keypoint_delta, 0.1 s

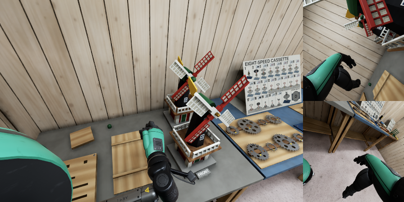R 446 675 -208, 0 100 1, 48 -1 88, 96, tips 15 -12 123, 21 106 124, 4 106 125, -13 107 122, -28 104 102. L -18 421 351, -43 63 64, -18 64 -75, 45, tips 15 -17 124, 24 -76 125, 6 -77 125, -10 -40 66, -21 -39 60. Base. Head 29 34. Camera 1466, 0 57 82, 100 1 0

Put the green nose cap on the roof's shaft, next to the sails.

R500500500t500500500i500500500m500500500r500500500l500500500 L454507543512520471502523487t500500500i500500500m500500500r500501500l501500500 B500500500
